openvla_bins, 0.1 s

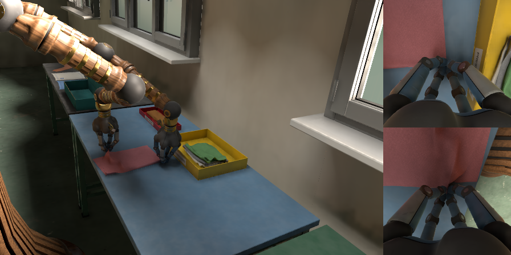R -430 101 1624, -5 89 45, -97 -15 17, 0, tips 0 -14 180, 14 0 180, 2 6 182, -9 -3 182. L -133 152 1587, -16 81 56, 30 -50 81, 1, tips 0 9 181, 14 2 179, 1 -12 181, -10 -2 184. Base. Camera 808, 6 -91 -40

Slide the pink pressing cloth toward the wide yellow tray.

128 131 126 127 126 130 0 128 128 128 128 128 128 128 128 128 128 128 128 128 128 128 128 128 128 0 128 128 128 128 128 128 128 128 128 128 128 128 128 128 128
